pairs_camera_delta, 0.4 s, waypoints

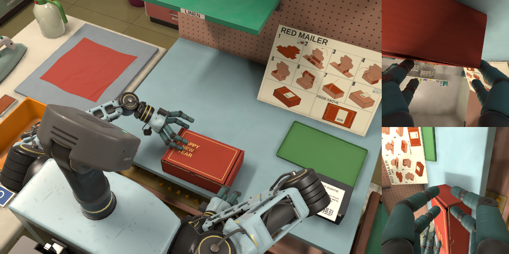R 123 213 1210, 47 -33 82, -22 85 47, 16, tips 19 -16 131, 19 16 131, -19 16 131, -19 -16 131. L -20 22 1366, 87 45 20, 18 -67 72, 93, tips 19 54 131, 19 -56 131, -19 -54 131, -19 54 131. Base. Camera 2011, -3 -61 -79

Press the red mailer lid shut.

R: position x=+116 y=+34 z=-28 rotation rx=+5.6 ry=+3.2 rz=-3.0 grip=+1 thumb thumb_x=+0 thumb_y=+0 thumb_z=+0 index index_x=+0 index_y=+0 index_z=+0 middle middle_x=+0 middle_y=-1 middle_z=+0 ring ring_x=+0 ring_y=+0 ring_z=+0 | L: position x=-1 y=-1 z=-5 rotation rx=+5.2 ry=+1.0 rz=-0.9 grip=-6 thumb thumb_x=+0 thumb_y=+0 thumb_z=+0 index index_x=+0 index_y=+6 index_z=+1 middle middle_x=+0 middle_y=+0 middle_z=+0 ring ring_x=+0 ring_y=+0 ring_z=+0 | base forward=+0 left=+0 turn_left=+0.0
